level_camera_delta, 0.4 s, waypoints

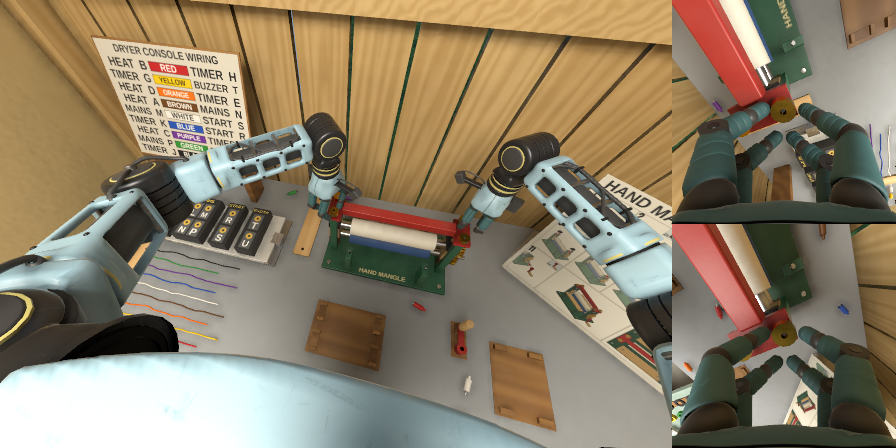R 342 529 350, 0 100 0, 61 0 79, 29, tips 18 -22 131, 19 23 131, -19 10 131, -19 -9 131. L -21 529 398, 0 100 0, -62 0 -79, 29, tips 18 22 131, 19 -22 131, -19 -9 132, -19 10 132. Base. Camera 1549, 0 84 55, 100 0 0

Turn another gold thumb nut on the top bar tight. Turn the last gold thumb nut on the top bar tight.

R504500509500442500499t500499500i500500500m500512500r500487500 L497500491500441500501t500500500i500500500m500486499r500512500 B500500500
